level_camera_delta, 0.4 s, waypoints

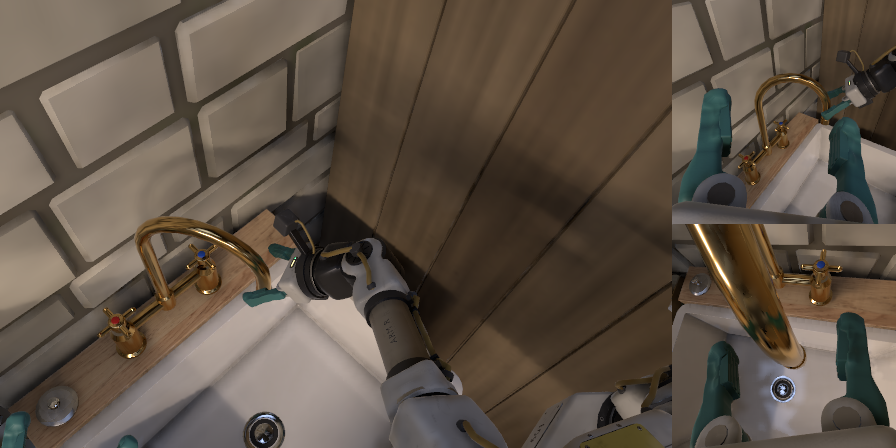R -36 681 352, -71 65 27, 35 0 94, 72. L -173 478 84, 12 7 99, 94 32 -13, 72. Camera 1859, 8 83 55, 99 -10 0

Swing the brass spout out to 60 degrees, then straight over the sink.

R492507504500499500460 L500500500500500500500
